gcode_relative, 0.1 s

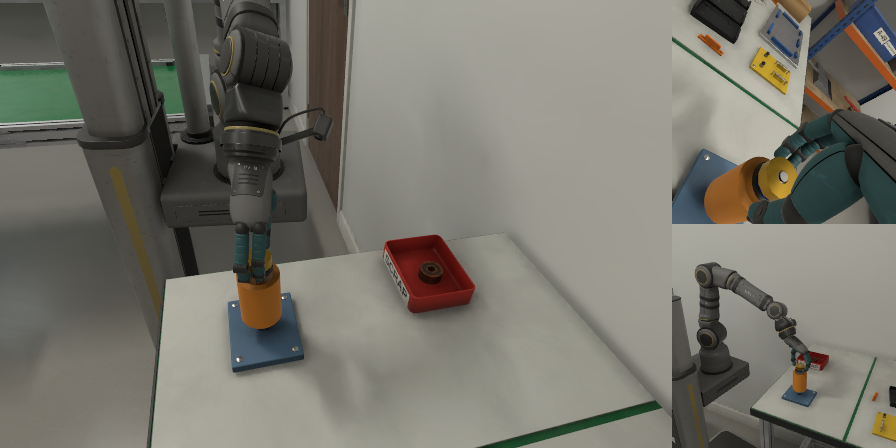R 92 -425 134, 0 2 -100, -19 -98 -2, 41, tips 13 12 105, 18 66 105, 4 66 105. Camera 116 -794 467, 14 78 -61, 99 -14 4

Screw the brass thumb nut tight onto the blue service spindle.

G91 G1 X0.0 Y0.0 Z0.0 A-0.1 B0.1 C7.4 S41.3
